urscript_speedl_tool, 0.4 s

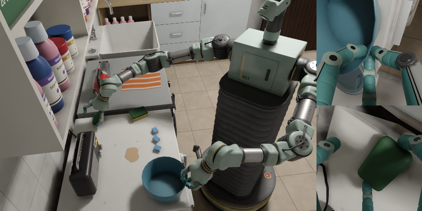R -405 944 986, -49 87 -2, 87 49 4, 91, tips 0 -53 147, 48 24 146, -48 23 146. L 73 895 537, -43 89 13, 68 23 70, 4, tips 0 10 147, 10 -6 148, -7 -4 148. Camera 976, -3 66 75, 100 5 0

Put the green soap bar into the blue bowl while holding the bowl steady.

speedl(in_tool([0.000, 0.000, 0.000, 0.00, 0.00, 0.00]), a=5) # right
rq_move(118) # right
set_thumb([0.000, 0.000, 0.000]) # right
set_index([0.000, 0.000, 0.000]) # right
set_middle([0.000, 0.000, 0.000]) # right
speedl(in_tool([0.000, 0.000, 0.000, 0.00, 0.00, 0.00]), a=5) # left
rq_move(255) # left
set_thumb([0.000, -0.016, -0.007]) # left
set_index([-0.021, 0.011, -0.011]) # left
set_middle([0.014, 0.008, -0.013]) # left
